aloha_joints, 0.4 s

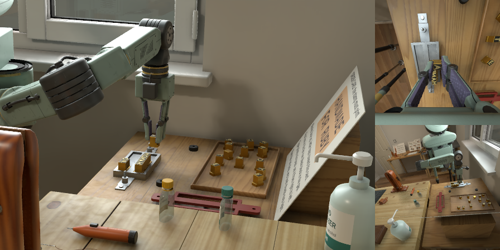R joints 58 109 -68 125 -63 95 -2, 572 62 87, 1 0 -100, 96 -27 1, 18. Torso joints 574. Base. Camera 635 -1395 585, 1 95 -31, 100 0 4
[1.015, 1.900, -1.193, 2.190, -1.095, 1.663, -0.039, 0.15, 0.574, 0.000, 0.000, 0.000]

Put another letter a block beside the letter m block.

[1.014, 1.886, -1.199, 2.232, -1.094, 1.654, -0.044, 0.12, 0.574, 0.000, 0.000, 0.000]
